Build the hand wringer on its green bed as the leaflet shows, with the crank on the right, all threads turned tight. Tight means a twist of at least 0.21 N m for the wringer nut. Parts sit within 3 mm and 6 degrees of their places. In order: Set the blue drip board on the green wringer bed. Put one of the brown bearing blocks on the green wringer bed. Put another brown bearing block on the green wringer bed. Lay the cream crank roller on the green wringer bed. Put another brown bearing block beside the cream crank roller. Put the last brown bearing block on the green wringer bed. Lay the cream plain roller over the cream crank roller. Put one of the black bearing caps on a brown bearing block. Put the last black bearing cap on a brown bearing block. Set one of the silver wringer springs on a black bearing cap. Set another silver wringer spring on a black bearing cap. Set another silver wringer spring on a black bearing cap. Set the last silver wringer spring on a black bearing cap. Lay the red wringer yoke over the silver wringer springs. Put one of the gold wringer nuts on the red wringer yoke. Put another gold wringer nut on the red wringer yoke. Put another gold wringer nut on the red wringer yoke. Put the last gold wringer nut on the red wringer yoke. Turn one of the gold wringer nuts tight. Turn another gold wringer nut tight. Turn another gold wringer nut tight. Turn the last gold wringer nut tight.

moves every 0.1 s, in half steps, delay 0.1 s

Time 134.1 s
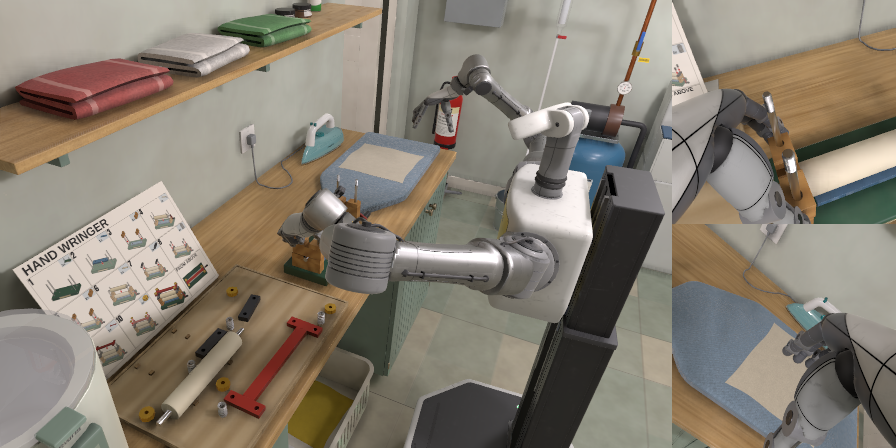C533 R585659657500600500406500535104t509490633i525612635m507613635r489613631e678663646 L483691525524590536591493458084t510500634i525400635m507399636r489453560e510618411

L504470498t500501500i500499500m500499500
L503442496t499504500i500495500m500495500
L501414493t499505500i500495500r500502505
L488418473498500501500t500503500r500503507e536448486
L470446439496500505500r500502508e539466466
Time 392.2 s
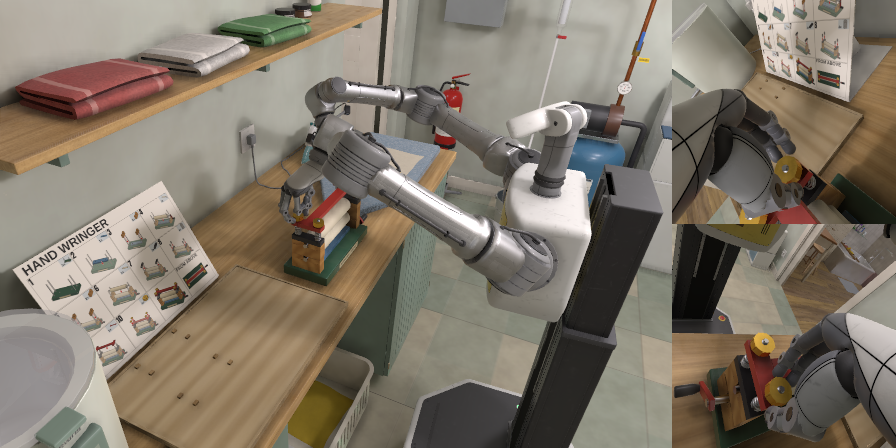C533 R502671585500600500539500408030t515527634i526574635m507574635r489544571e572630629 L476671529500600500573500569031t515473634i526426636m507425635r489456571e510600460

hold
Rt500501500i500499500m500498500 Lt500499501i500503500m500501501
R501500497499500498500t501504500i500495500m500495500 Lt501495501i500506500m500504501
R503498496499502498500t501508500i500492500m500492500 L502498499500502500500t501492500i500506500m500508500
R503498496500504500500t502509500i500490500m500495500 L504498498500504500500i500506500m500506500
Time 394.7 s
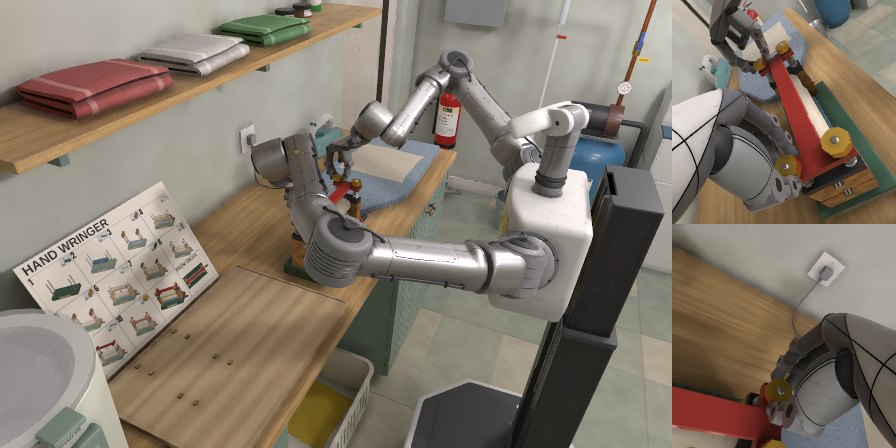C533 R503671585500600499432501573019t516532634i526569635m507567635r489547560e586602627 L476671528499600499455499411019t516466634i526432635m506430635r489454560e501627429

R497496495504608500500t501516495 L498496501499608498500t500483495e485512627
R497496495504584498500t501517495 L499496503499584498500t500483495
R497496495502556499500t501517495e462490445 L501496502497556499500t500483495
R497496495502528499500t501516495 L501496502498530501500t500483495
R498496496503510501500t501516495 Lt500483495
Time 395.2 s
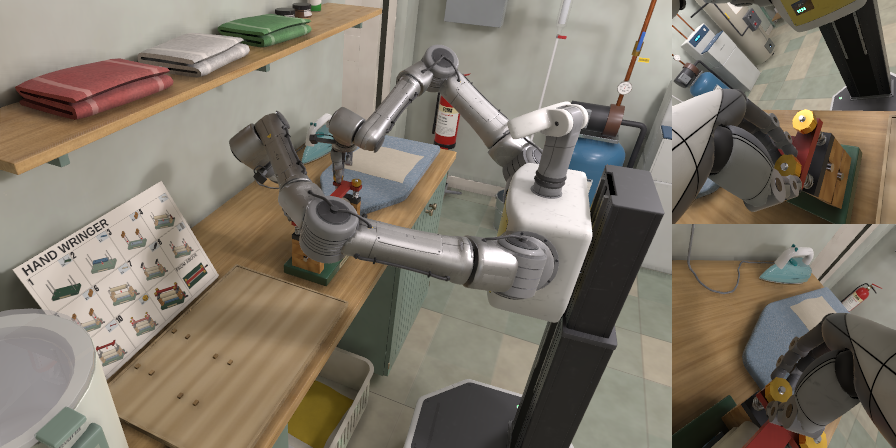C533 R503671585501600500506500600019t516532634i526569635m507568635r489547560e571596608 L476671528501600500404501471019t516466634i526432635m507430636r489454560e498632453

Rt501515495 Lt500483495
Rt501515495 Lt500483495
R502498499500500500500t500515495 L502500499500500500500t500483495
Rt500515495 Lt500483495
Rt500515495 Lt500483494
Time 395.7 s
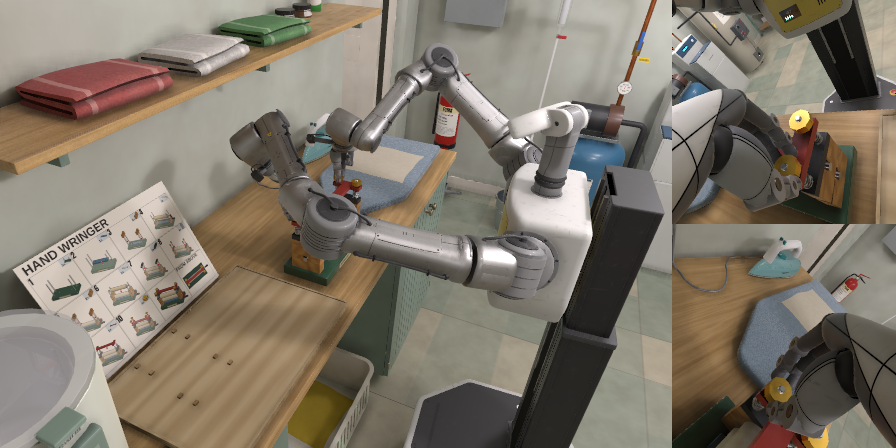C533 R503671585501600500510500599019t516533633i526569635m507568635r489547560e571595606 L476671528501600500403501475019t516466634i526432635m507430635r489454560e498632455

Rt500515495 Lt500483494
R502498499t500515496m499493498 L502498499t500483494
Rt500515496 Lt499483495
Rt500515496 Lt499483495
Rt500516495 Lt499483495
Rt500514496i499492498m500494498 Lt499485495i499508497m500509496
R499498498500492500500t500506498i499496499m500497499 L502498499500492500500t500493498i499504499m500504498
R496498497500480500500t500499500i500501500m500501500 L501496502498482501500t500501500i500499500m500500501
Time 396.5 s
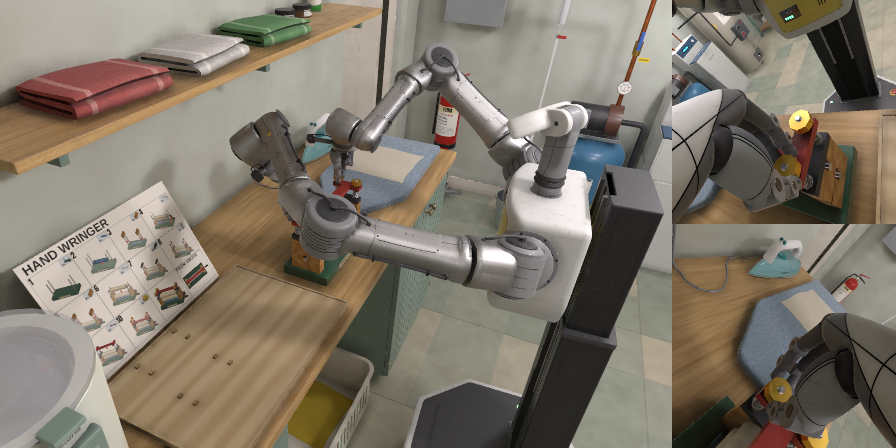C533 R503671585501600500510499600019t516533634i526569635m506568635r489547560e571595607 L476671528501600500403501475019t516467634i526433635m507430635r489454560e498632455

R499496498500460500500 L500496500499460503500m500499500
R499498498498438501500t500499500 L500498500501436502500i500499500
R502498499498416501500t500499500i500501500m500500499 L501498497501414502500t500501500m500499499e508486412
R504498498498400501500t500498500i500502500m500501500e560518575 L504496498502400499500t500502500i499499500m500499500
R504498500498394501500t500497500i500503500m500502499 L504496498503394501500t499504500i499497499m500496500
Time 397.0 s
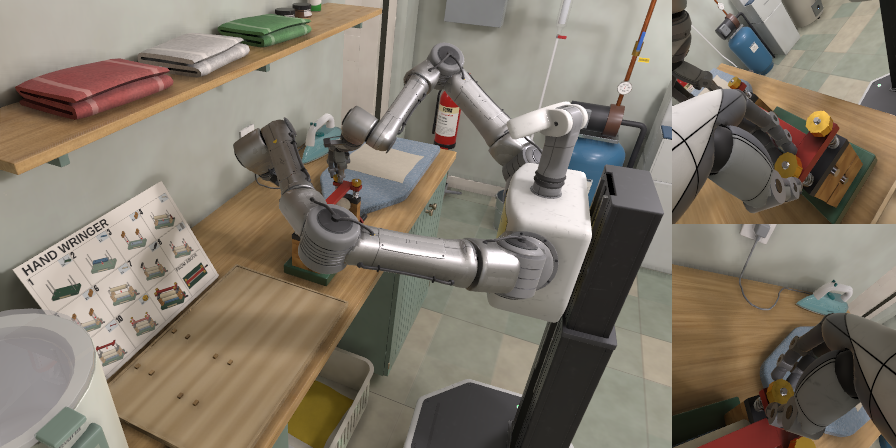C533 R503671584501600501459500591024t515531634i526571635m506571635r489547560e577596615 L476671528500600498428498430023t515468634i526429636m507428635r489454560e498630442

R504498500498392501500 L504498498503392501500m500497500
R504500503498394501500t500499500e572540573 L504498498503392501500m500499500e536446427
R504500503498396501500m500501500r500499501 L504496500504394503500
R504498503496398502500m500502501r500498505 L506496499504398503500t500501500r500501503
R502498504496400500500t500499501m501502501r500499506 L506498499503402501500i500500501r500502506
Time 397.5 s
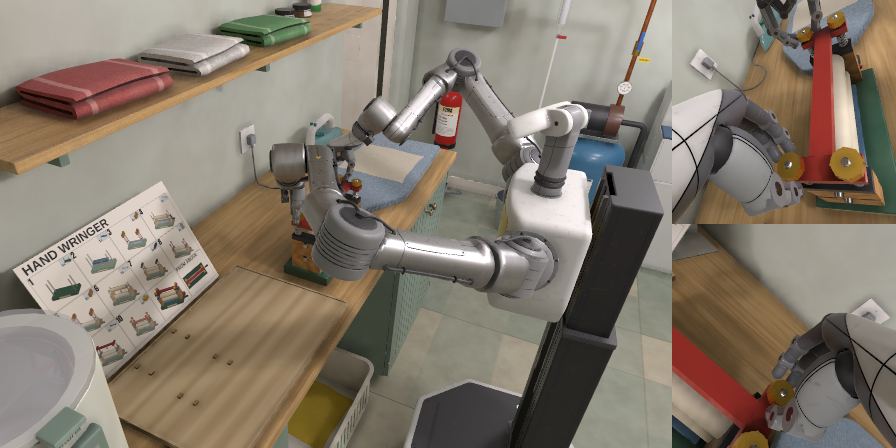C533 R503671584501600502402501519028t515528634i526574635m506573635r489546561e595603633 L476671528500600498515498401030t515472634i526426635m507426635r489454560e506618421

R500498504496404500500r500499506 L504500500503404501500r500503507
R498498501496406500500i500501500r500499505 L503500501502404504500r500502507
R497498499497406499500r500498504e482550516 L503498501502404504500r500501505e496474547
R500498500497402499500r500499503e456576516 L503498501499400503500r500500504
R503500501496396497500r500499502 L503498501498394501500
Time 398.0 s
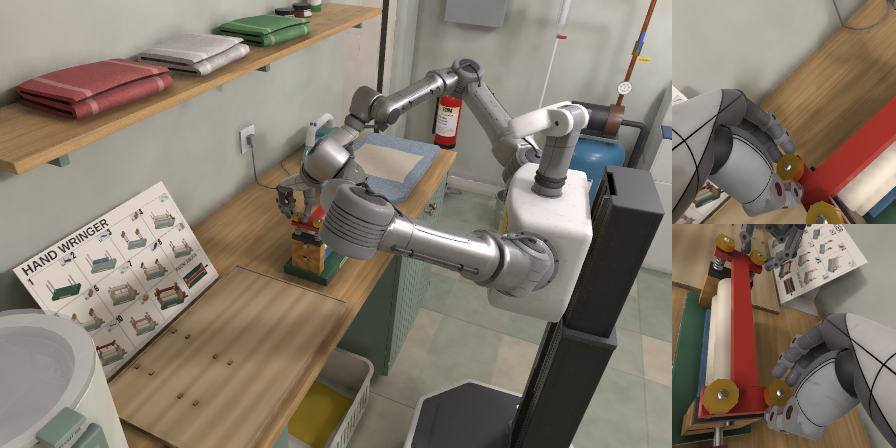C533 R503671585500600502421501438031t515527635i526574635m507574636r489544570e601611640 L476671528501600500585499447030t515472634i526426636m507426635r489457570e509609424

R502500499496392497500 L502498504498390501500
R502498495496390497500 L501498502497390504500e500470615
R502498495498390496500 L502498499496392502500
R502498495500398496500e402534443 L504496498496398502500
R501498493500420496500 L504496498496420502500
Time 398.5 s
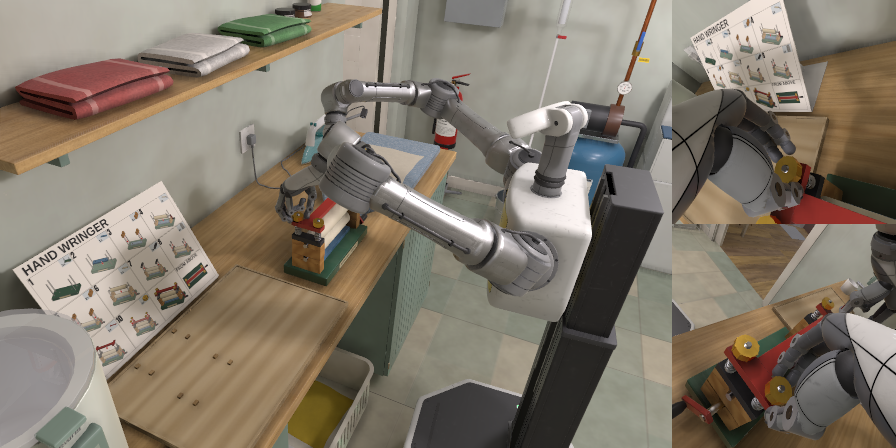C533 R503671586499600501505501400031t515527635i526575635m507574636r489543571e583627637 L476671528501600501592499539030t515473634i526426636m507426635r489457571e509601448

R503496492500446496500 L504496498496446502500
R503496494500472496500 L505498497498472501500
hold
hold
L501498497
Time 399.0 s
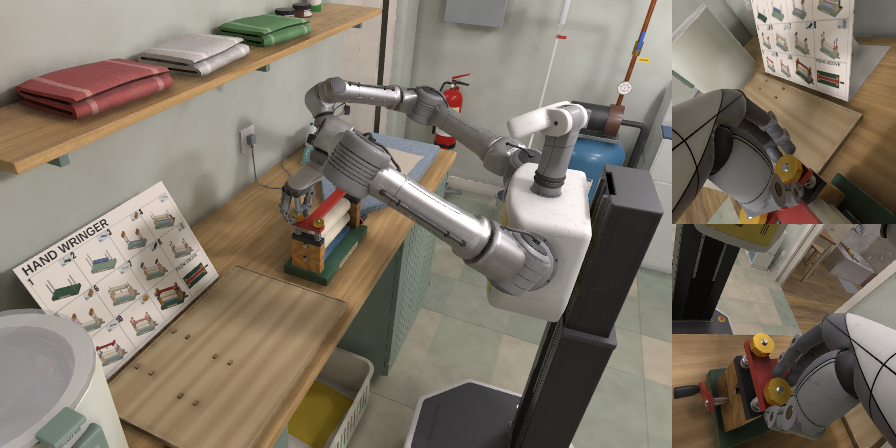C533 R502671585500600500538500407031t515527635i526575635m507574636r489543571e572630629 L476671528500600500574500567030t515473634i526426636m507426635r489457571e510600460

Rt501503500i500498500m500497500 Lt500498500i500503500m500502500
R504500498t501506500i500494500m500494500 Lt501495500i500506500m500506500
Rt501506500i500491500m500491500 L501500497499502498500t501491500i500506500m500509500
R504498498501502502500t501505500i500495500m500494500 Lt501496500i500506500m500505500
R503498496501504502500t500503499i499499499m500499499 L502498499500504500500t500499500i500502500m500501500
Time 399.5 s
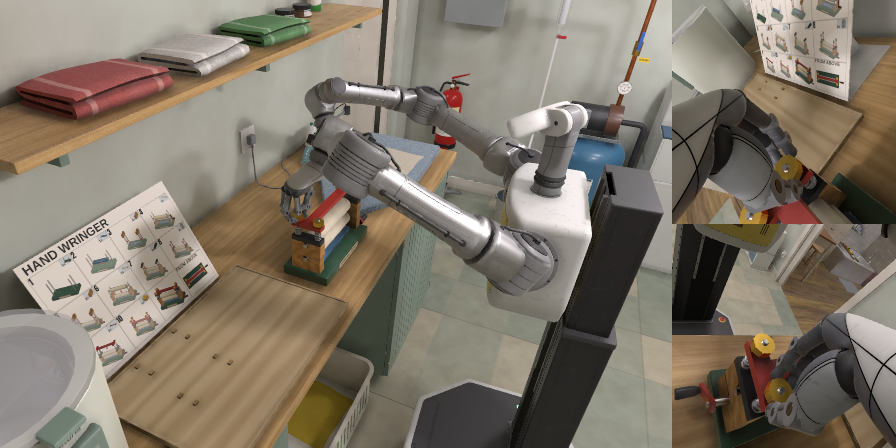C533 R503671585501600500538500407022t515531635i526570636m507569636r489543571e572630629 L476671528500600499574500567022t515469635i526431636m507431636r489457571e510600460

R502498499500508500500t501510497i499497498m500497497r500500499 L502498499500506500500t501492498i499505499m500503498r500500499
R502498499500514500500t502517495i498493498m500494497r500500497e506494503 L502498499500514500500t501485495i499508497m500507496r500500497
R504498498500530500500t502520494i499491498m499492497 L501498497500530500500t502480494i498510496m499509496e499500476
R504496498500552500500t502518494i498490497r500500497 L503498496501552502500t502481494r500500497
R504498498501580502500t502519494r500500497 L501498497503578501500t501483496i499509498m500507498r500500497
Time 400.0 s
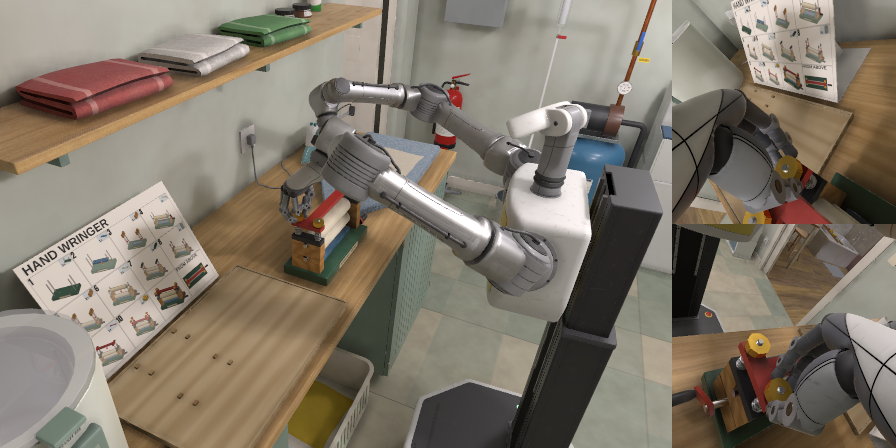C533 R503671585501600501522500402019t516533634i526569635m506567635r489543568e575629631 L476671528501600499584500554019t515468634i526432635m506433635r489457569e510600457

R504498498501600502500t501519494r500500497e582470545 L503498496502600499500t502482494i499510497m500508497r500500497e491522401
R505496497501610502500t501518494i499490497r500500497 L503496496502612499500t502481494r500500497
R503498496499612503500t501518494r500501497 L502498495502612499500t502481494r500499497e498536393
R503498496499606503500t501518494r500501497 L500498496502606499500t501481494r500499497
R504496495499602503500t501519494r500501497 L500498496502602499500t501481494m500509497r500499497
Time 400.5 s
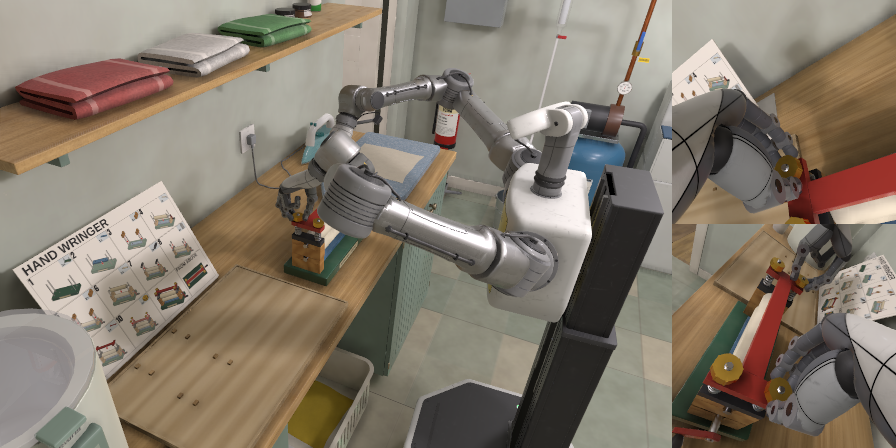C533 R503672585502600501437502423018t516533634i527569635m506566635r489544564e594620641 L476671528501600498595499468018t516467634i526433635m506433635r489456564e509605434

R504496495499598503500t501518494r500501498 L500498496504600498500t501482494r500499498e504528439
R503496494500598504500t501518494 L499498494504598498500t501482494r500499498
R503496494502598504500t501518494r500502499 L498498496504598498500t501482494r500499499
R503496494502598504500t501518494 L498496496502598499500t501482494r500498499
R501496493501600502500t501518494i497489497e446476463 L497498495502598499500t501482494
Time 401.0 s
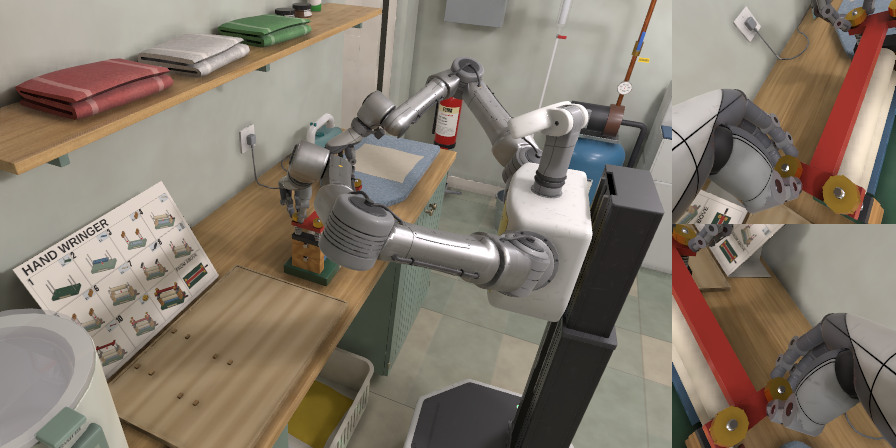C533 R503672585501600500400501499018t516534634i527570635m506567635r489546561e601611640 L476671528500600498535498406018t516468634i526433635m506433635r489455561e509612420

R499496494503604501500t500518494 L498498496502604499500t501482494
R499496494503610501500t500518494e419462432 L498496496501610497500t501482495i497511497
R499496494503612501500t500518495 L497498499501614497500t501483495
R499496494503612501500t500518495 L497498499501614497500t501483495
R498496496504614498500t500518495m501494498e416476409 L500498500501614497500t500483495
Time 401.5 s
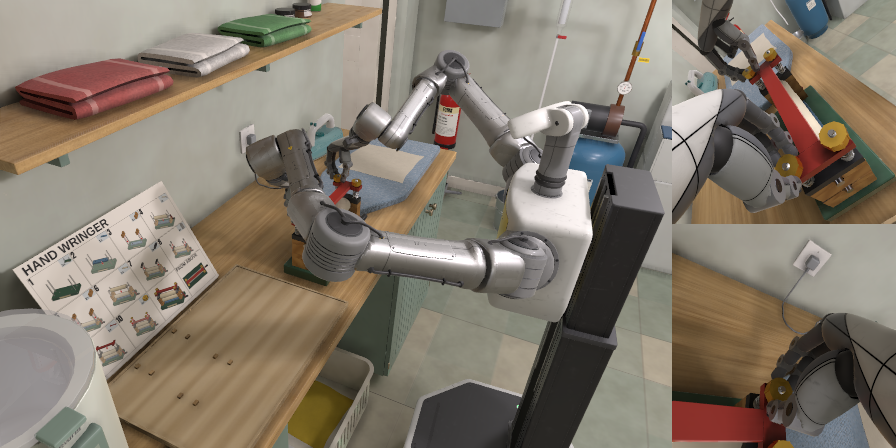C533 R503672585500600499441501581019t516533634i526570635m506567635r489546560e585604627 L476671528499600500444499417018t516466634i526431636m506432636r489453560e501625430

R498496496504606498500t500518494e428476409 L500498500498606496500t500484495i498513496m501510496
R499496494504580498500t500519494e450468418 L500498500497582499500t500484495
R500496496502552499500t500519494e470468434 L500498500497552499500t500484495
R500496496502526499500t500519494 L501496497497526499500t500484495
R498496496t500518494 L501498497t500484495
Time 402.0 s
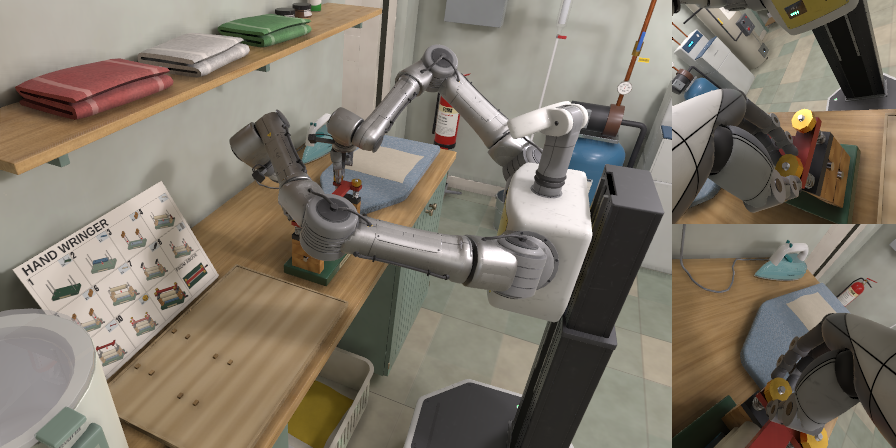C533 R503672585500600500508500600019t516533634i526570635m507567635r489546560e571596608 L476671528501600500404501474018t516466634i527432636m507432636r489453560e498632454

Rt500518494m500493497 Lt500484495
R498496496501500502500t500518494 Lt500484495
Rt499518494 Lt500484495
Rt499518494 Lt500484495
R502498499t499518494 Lt500484495
Rt499518494 Lt500484495
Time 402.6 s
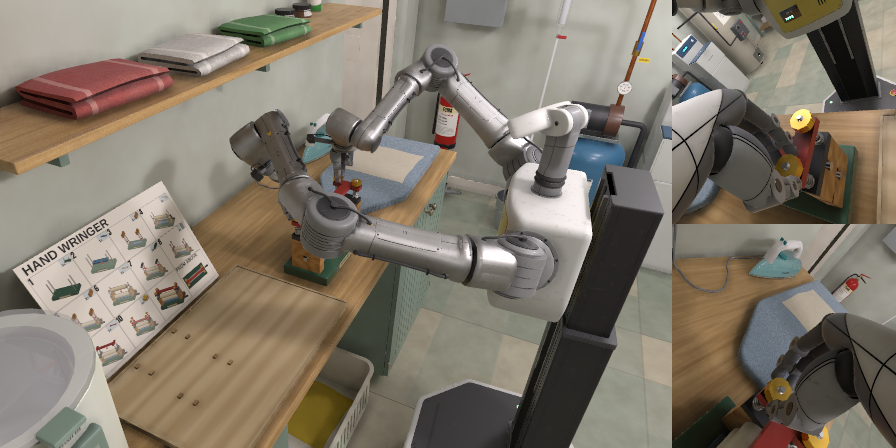C533 R503672585500600500510500600019t516533634i526570635m507567635r489546560e571595607 L476671528501600500403501475018t516466634i527432636m507432636r489453560e498632455

Rt499518494 Lt500484495m499511495
Rt499518494 Lt500484495
R502498499t499518494 Lt500484495
Rt499518494 Lt500484495
Rt499518494 Lt500484495
Rt499518494m500494498 Lt500484495
Rt499516495i499491497m500495498 Lt500486496i497511496m500509496
R499498498500492500500t499507498i500496499m500498499 L501498497501492502500t500494499i499505499m500504499
R498498496500480500500t500499500i499500500m500500499 L501498497501480502500t500501500i501500500m500500501
R498498496500458500500i499501500m500501500 L501498497500456500500i500499500m500499500
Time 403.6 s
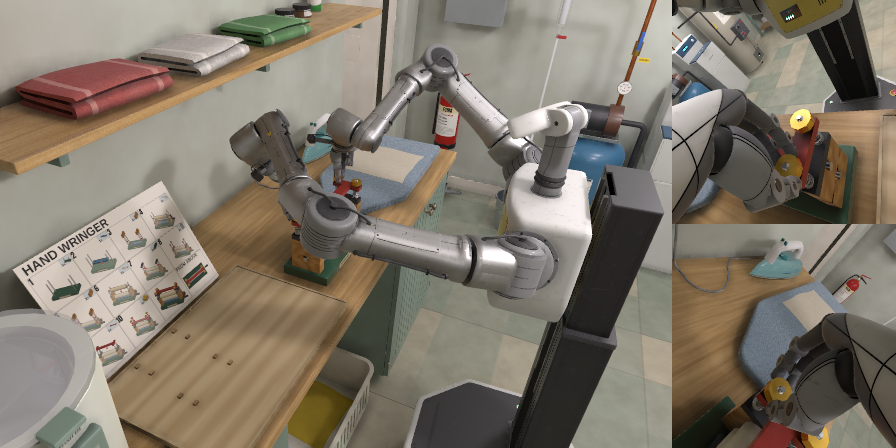C533 R503672585500600500508500600019t516533634i526570635m507567635r489546560e571595607 L476671528500600500404500474019t516467634i526431636m506432636r489453560e498632455

R499498498500436500500t500499500 L501500497500434500500e502492436
R501498497500414500500t500499500i500501500m500501500 L501498497500414500500t500501500i499499500m500499499
R504498498500402500500t500498500i500502500m500501500e559520573 L503496496500400500500t500502500i500498500m500498500
R504498498498396501500t499495500i500505500m500504500r500499502 L504498498502394499500t499505499i500494499m500495499r500501502
R504498500497394499500t499496500i500503500m500504499r500499505e573534579 L504498498503392501500t499505500i499495499r500503506e532456411
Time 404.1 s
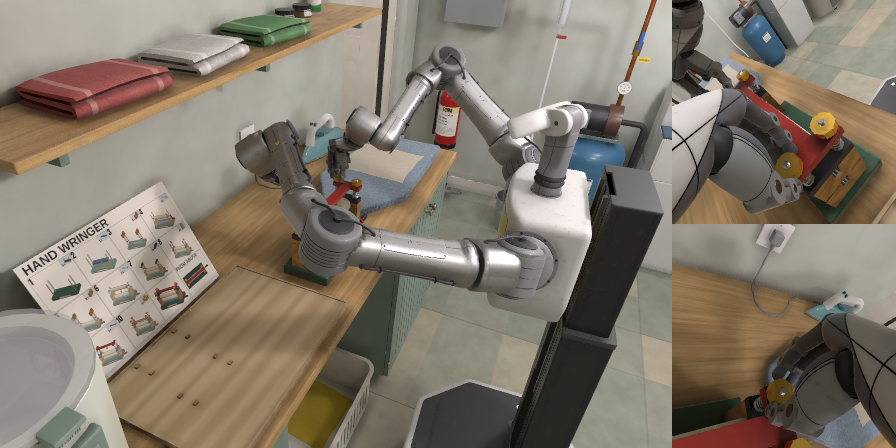C533 R503671584501600501450499586025t515531634i525572636m507571636r489546560e581597619 L476672528500600498436499423024t515469634i527428636m506429636r489453560e499629437

R504498503497396499500i500501500r500497507 L504498498503394501500t500503500m501497499r500503507
R505500504496398502500m500501500r500498507 L506496499503396501500i499501500m501500500r500502507
R504500503496400502500r500499505e557534549 L507496501503400501500r500501505
R502500504496402500500r500500504 L505498502502402504500
R499496503496406500500 L504498500502404504500i500501500r500500502
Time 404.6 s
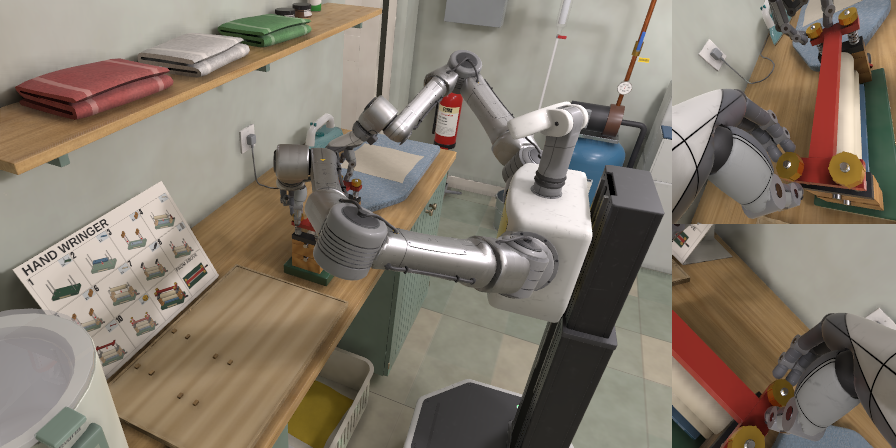C533 R503672584501600502401501511031t515527634i525574636m507575635r490544569e598606636 L476672528501600498523498403032t515473634i526425635m507425635r489457569e508615420

R499496503496408500500 L504498500501406502500
R500498500497406499500e483552520 L503498501501404502500e496476545
R500498500497402499500e460578519 L501500502501400502500
R500502500496396497500 L502498504499394503500
R502500499496394497500 L501498502499392503500e495468602
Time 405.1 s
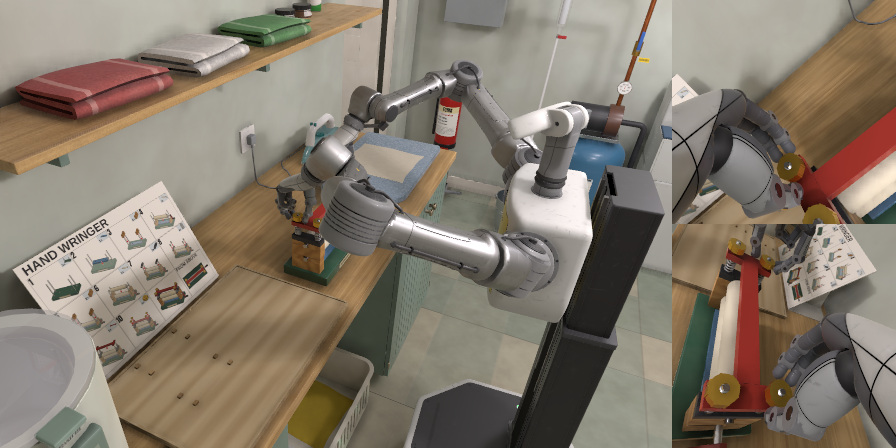C533 R503671585500600502427501432031t515527634i525574636m507575635r489544571e599616641 L476671528501600500589499454031t515473634i526426635m507425635r489457571e509607427

R502498495498394496500 L503496501497392504500
R503496494498394496500 L504498498496392502500e504474615
R503498492498400496500 L504498498496400502500
R502498495500422496500e421520449 L502496499496422502500
R502498495500448496500 L502496499498450501500
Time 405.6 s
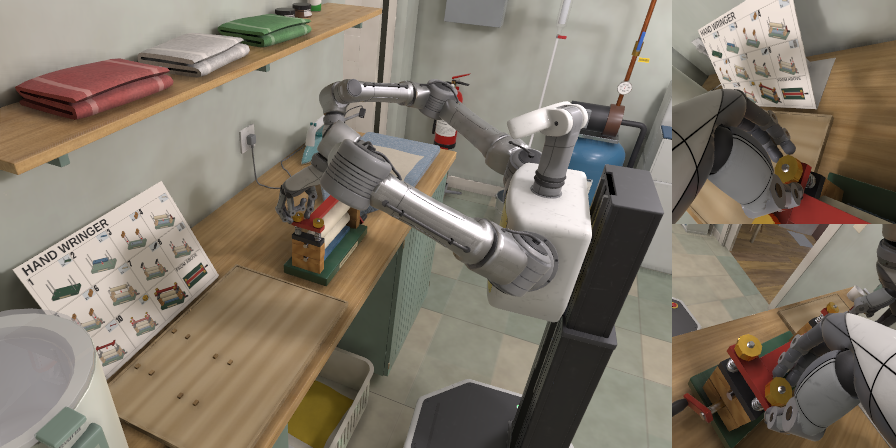C533 R503671585498600500510501401031t515527634i525574636m507575635r489544571e580628635 L476672528501600501590499544031t515473634i526426635m507425635r489457571e510600452

R503496494500476496500 L504496498498476501500
L503498496498492501500
L504498498
R504498498502500499500
hold
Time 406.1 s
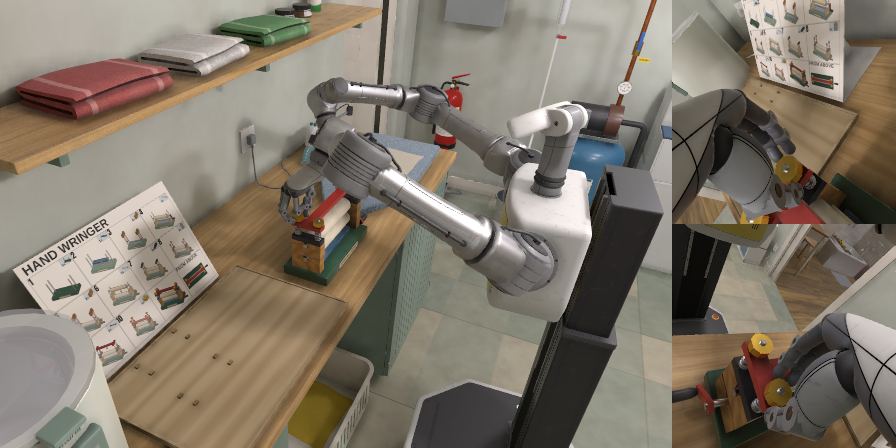C533 R503671585500600500533500406031t515527634i525574636m507575635r489544571e573629631 L476671528500600500578500563031t515473634i526426635m507425635r489457571e510600459

Rt500503500i500497500m500498500 Lt500499500i500503500m500502500
R501498497t501506500i500494500m500494500 Lt501495500i500506500m500506500
Rt502509500i500491500m500491500 Lt501492500i500509500m500509500
R502498499500502500500t501505500i500495500m500495500 L501498497500502500500t502490501i500505500m500505500
R502498499500504500500t500499500i500500499m500495500 L501498497500504500500t500502500i500506500m500501500
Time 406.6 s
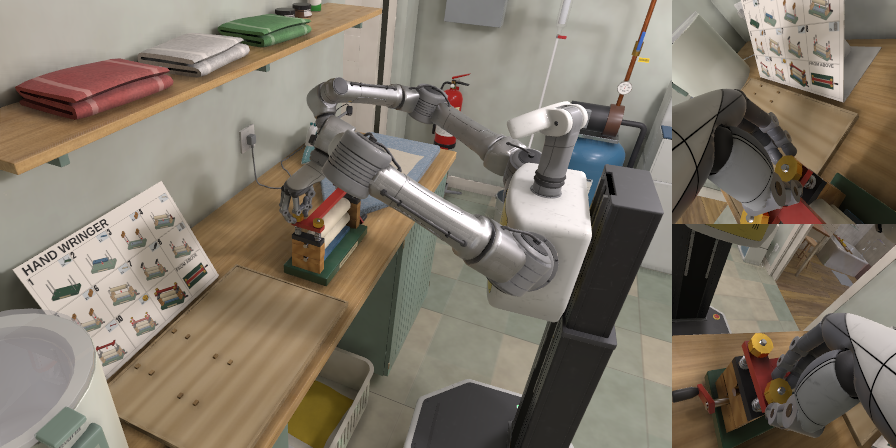C533 R503671585500600500533500406022t515531635i525570636m507569635r489544571e573629630 L476671528500600500578500563023t515470634i526431636m507430635r489457571e510600459

R502500499500508500500t501506498i499495498m500498498 L501500497500506500500t500495498i499503499m500503498
R502500499500516500500t501514496i499492497m500494497r500500497 L501500497500514500500t501488496i499506498m499506497r500500497
R504498498500532500500t502520494i499488497m500492496 L504500498500532500500t502481494i498507497m499508497
R504498498501552502500t502519494r500500497e542488528 L504498498500554500500t502483495i499506498m500506498r500500497
R504498498501580502500t502519494r500500497 L503498496502580499500t502482495i499508497m500507497r500500497e493512422
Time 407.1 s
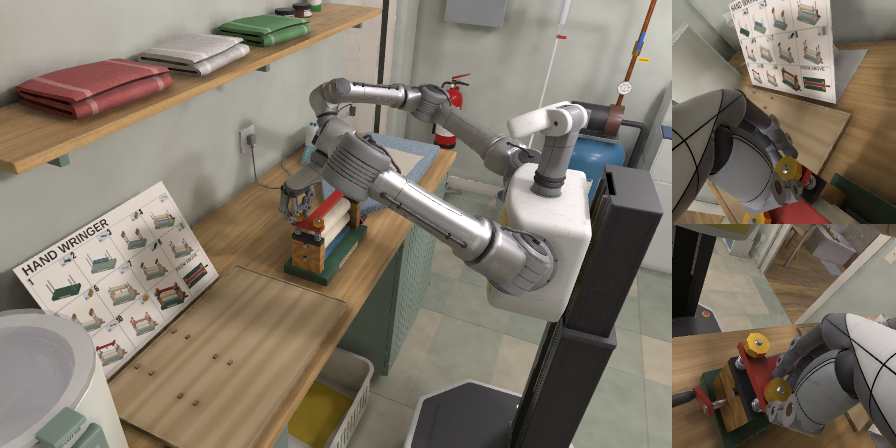C533 R502672585501600500520500402019t516533634i526569635m507567635r490544569e576629633 L476672529500600499585500553020t515469634i526433635m506432635r489457569e510600456

R504496498501600502500t502518494r500500497 L502498495502600499500t502481494i499509497m500508497r500500497
R505498497501610502500t502518494r500500497 L502498495502610499500t502481494r500500497
R505498497499608503500t502518494r500500497e577452523 L502498495502610499500t501481494r500499497e500536396
R505498497499606503500t502518494r500501497 L502498495504606500500t501481494r500499497
R505498497499602503500t502518494r500501497 L500498496504602500500t501481494r500499497
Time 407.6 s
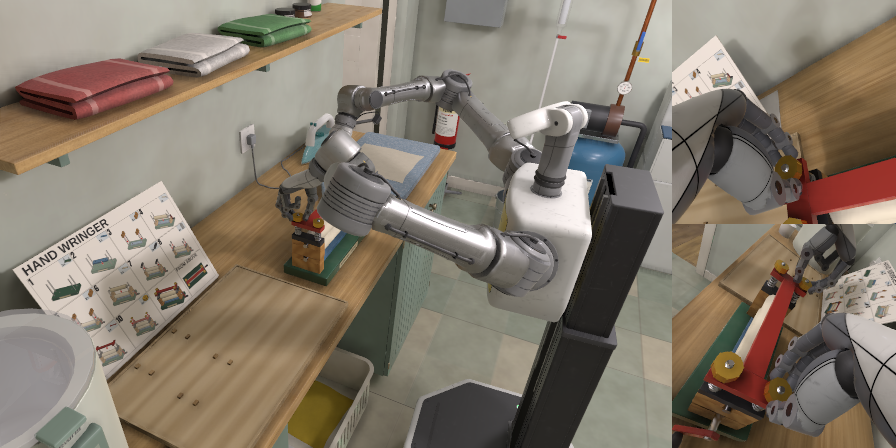C533 R503672585501600502440502420018t516533634i527569635m507567635r490544565e595620641 L476672528500600498596499471019t515469634i526433635m507433635r489456564e509605433

R504498495499600503500t502518495i497489497 L500498496504600498500t501482495
R503498494500600504500t502518494r500501498 L500498496502600499500t501482495i498511497r500499498e502520465
R503498494502598504500t502519494 L501498497502600499500t501483495
R503498494501598502500t502519494i498490497r499501499 L502496499502598499500t501483495r500498499e472566499
R502498495501586502500t502519494r499501499 L502498499504586498500t501484495i498514496e461588511
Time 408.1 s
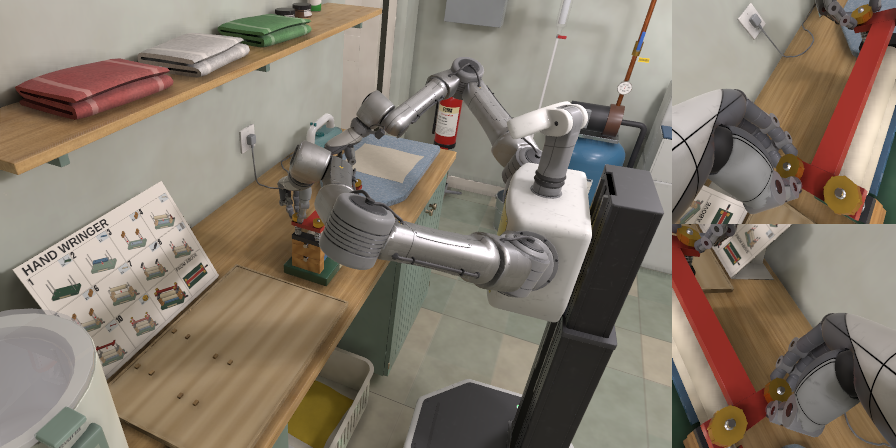C533 R503672585501600500400501496019t516533634i526568636m507567635r489545561e600611639 L476672528499600498538499407018t516467634i526431636m506434635r489455561e509612420

R501496493503566501500t502519494 L501498497503566496500t501483495i498513496m500506498
R501496493503542501500t502519494 L504498498501542497500t501483495
Rt502519494 Lt500484495
Rt502520494i499492497 L504498498500506500500t500484495m501505498
Rt502520494 Lt500484495
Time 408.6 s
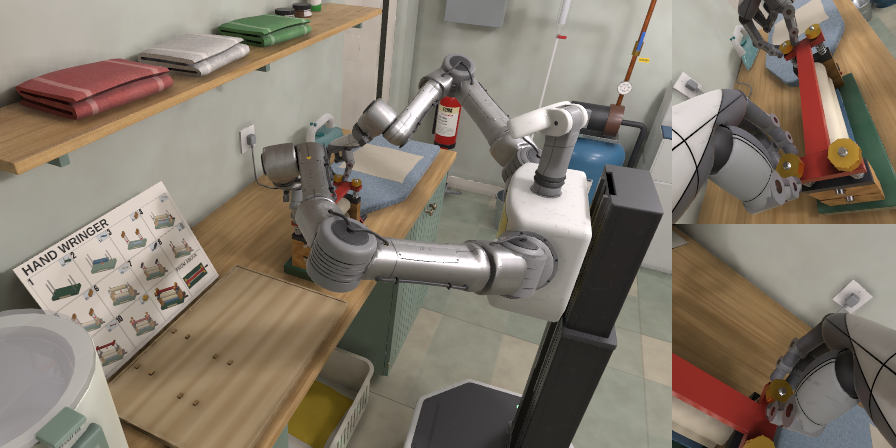C533 R503672585500600500410500545019t515532634i526567635m507568635r489546560e592608634 L476672528500600500489500401018t516467634i526431636m506434635r489453560e504624422

Rt502520494 Lt500484495
R502496499500504500500t503529489i498488496m499487494 L505498497500504500500t501475491i497518493m500509496
R502496499500508500500t504535486i497485495m499484493 L506498499500508500500t502469487i496522491m500512494
R504498498500518500500t505536485i497484494m499483492 L508498498499518498500t502468487m500513494
R504498498501532502500t505535485 L507496496499532498500t502468487
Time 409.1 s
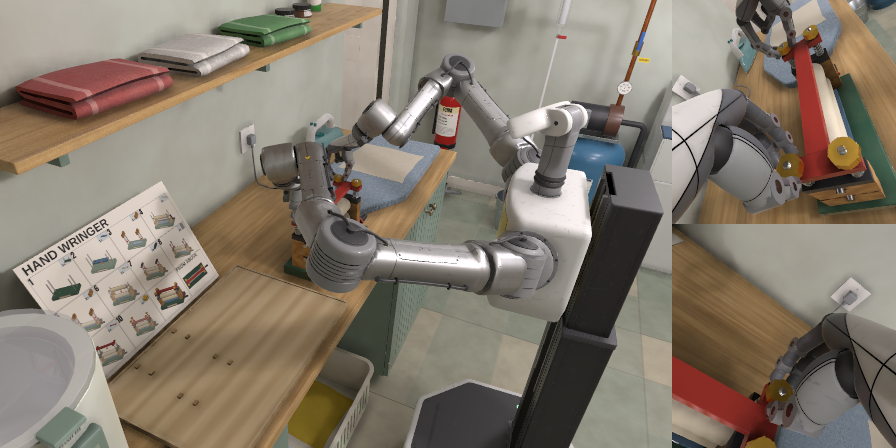C533 R503672585500600500412500547018t516532634i526566635m507568635r489546560e591607633 L476672528500600500486500401017t516467633i527432636m506435634r489453560e503625422

R502498499501548502500t504535485e462482466 L505498497500548500500t502469487
R504496498502564499500t504535485i497486495m499482492 L505498497500564500500t502469487
R504496498502572499500t505535485 L507498496497574499500t502469487i496523491
R504496500502576499500t505535485 L509498495497578499500t502470487i496526490m501512495e481522580
R506496499500576500500t505535485 L511496494497580499500t501470488m501510496e486516586
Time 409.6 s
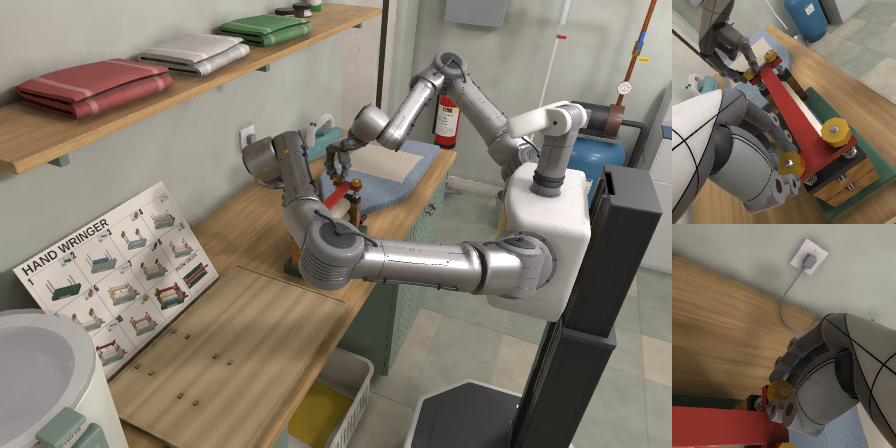C533 R503672585500600500441500581017t516533634i527564635m507568635r489546560e582603625 L475672528500600501445501416014t516464633i526430636m505438634r489453560e499631432

R506496499503578501500t505535485 L511496492497580499500t501470488i495527490m501507497e489514591
R505496497502570499500t505535485e453486441 L511496490497570499500t503469487i494522493m500511494e492512583
R505496497502554499500t505535485e468478442 L509496486498554501500t503469487e494508566
R505496497502536499500t505535485 L509496486496536502500t503469486i496523492e498502548
Rt505535485 L509496486496518502500t503469487
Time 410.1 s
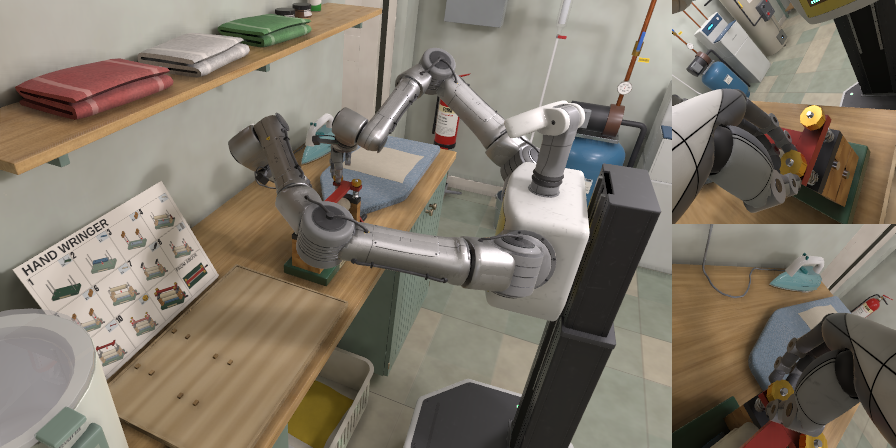C533 R503672585500600500497500600017t516533634i527565635m507568635r489546560e572598612 L475672529501600502407501463013t516464633i525429637m506440633r489453560e497634451

Rt505536485 Lt503469486
Rt505536484 Lt503469486
Rt505536484 Lt503469486
R504496495500500500500t505536484 L506496495500500500500t503469487
Rt505536484 Lt503469487
Rt505535485 Lt503469487
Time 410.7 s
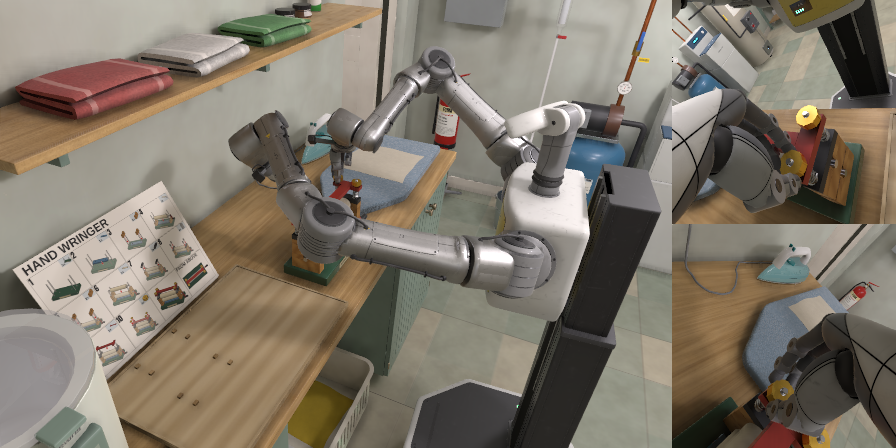C533 R502672585500600500504500600017t516533634i527565635m507569635r489546560e571597610 L475672530501600501405501469013t516464633i525429637m506441633r489453560e497633453

Rt505534485m499480491 Lt503469486
R504496498500500500500t505534485 L505498497500500500500t503469486
Rt505534485 Lt503469486
Rt505534485 Lt503469487m500507496
Rt506534485 Lt504469487
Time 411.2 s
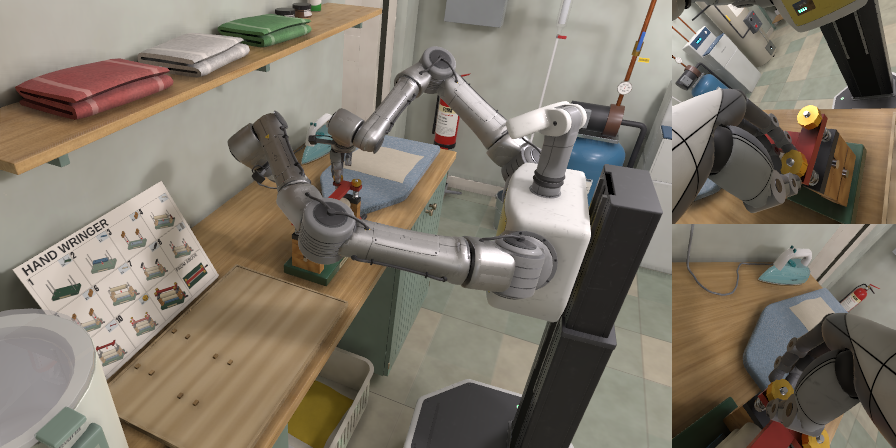C533 R503672585500600501503499600017t516534634i527566635m508569636r489546560e571597610 L475672530502600502405502468013t516465633i526429637m506442632r489453560e497634454

Rt506534485 Lt504469487
R504498498500500500500 L504498498500500500500t504469486
Lt504469486
Lt504469486
Lt504469486
Rt504522493i497491497m498488495 L504498495t502481493i498515496m500504498
R504496498500506500500t501504499i499498499m500498499e495496491 L508498489497504504500t500497499i500503499m500501499
Rt500499500i500501500m501500500e496490484 L508496485496506505500t500501500i500499500m500499500
R506496499m501501500e499488485 L508496485
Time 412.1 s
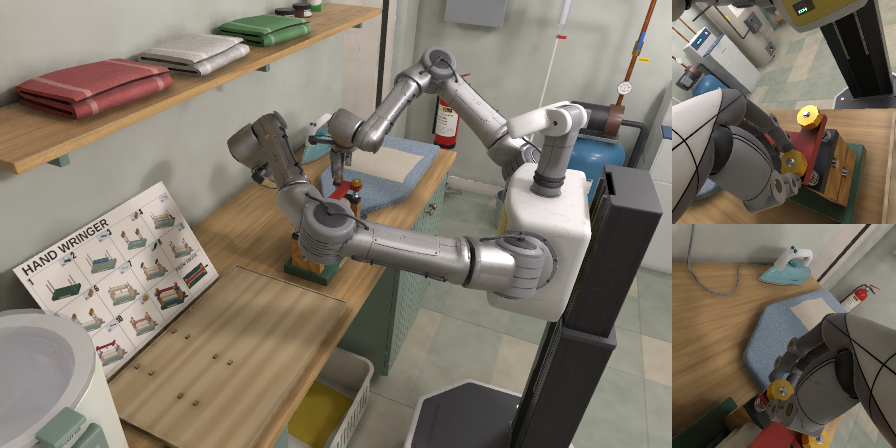C533 R503672585500600501503499600018t516533634i527566635m507569636r489546560e571597609 L475672530501600502405502469014t516465633i526429637m506442633r489453560e497634454

R505490497t500501499i500501500m500501500e501488488 L506490486t500500499i500499500m501498500
R504474495t500502499i500501500m500502500e503488492 L506474486i500499500
R505450497t500499499i500504500m500505500e511484494 L507450483t500503500i499496500m501495500
R512422501t499495500i499508500m500507500r500498504e524468490 L506420477t499508501i499494499m501487500r500502504
R518406509t499491500i499511500m499509500r501497507e536450483 L502402470t498511501i500493499m501484500r500503507
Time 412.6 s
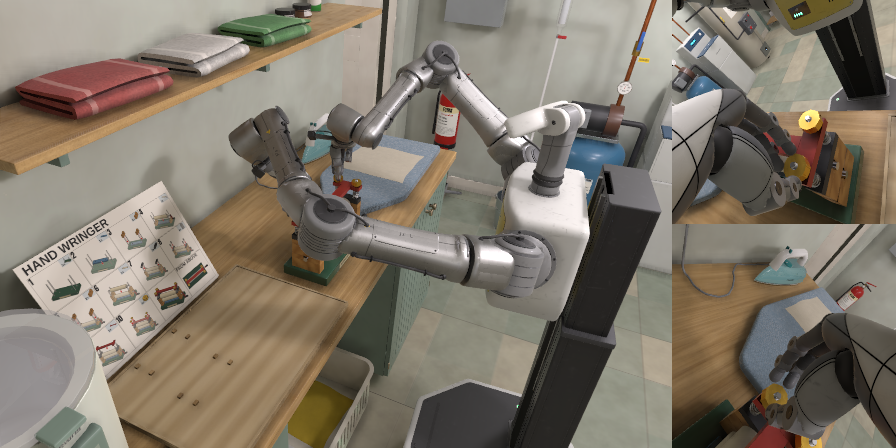C533 R503667585500600501505499600024t515530634i528568635m508572636r489546560e573592607 L476667529500600500404500471020t516467633i526426637m506436634r489453560e498631454

R525402523t499492500i499510500m499508500r501498508e546452494 L498402462t498510501i500494499m501484502r500503507
R534410539t499495500i499506500m499504500r500499506e555458505 L496412453i501497499r500501506
R544424549r500500504e564460510 L496424441i500499500m500497501r500500504e517448480
R545442547r500500503e559470514 L499440437r500500503e522442473
R540472533e539490518 L502470447e514464475
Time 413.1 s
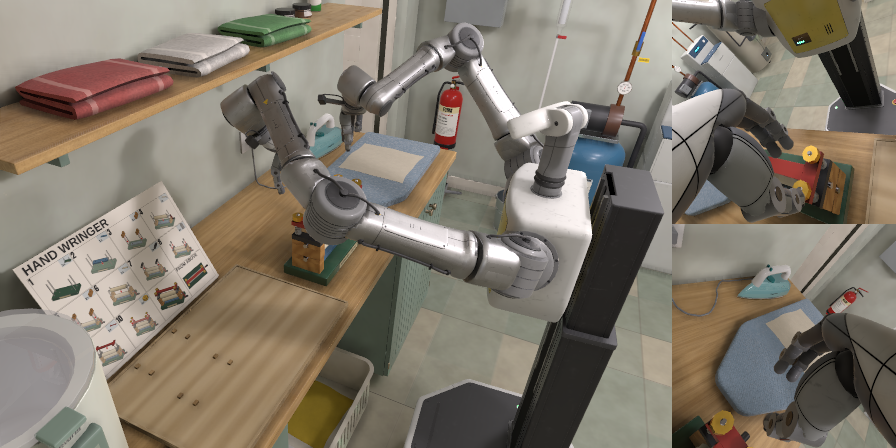C533 R510644592500600500505500600044t514520634i526581635m507581636r489543569e588579606 L474645517500600500404500470044t514479634i526418635m507419635r489456569e501619450

R526494520e517502516 L499496464e503492485
R508504511
hold
hold
hold
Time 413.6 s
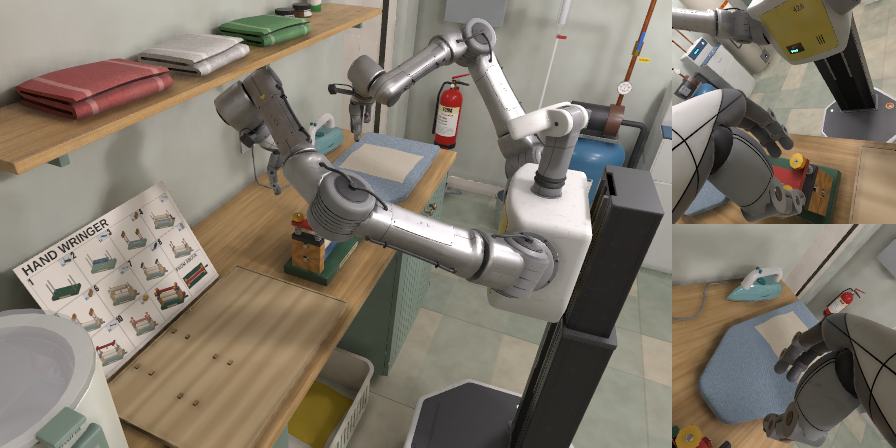C533 R515641597500600501505499600045t514520634i526581635m507581636r489543571e594578610 L474641510500600500404500470045t514480634i525418636m507419635r489457571e503614445

hold
hold
R504498500 L504498500
hold
L506498499
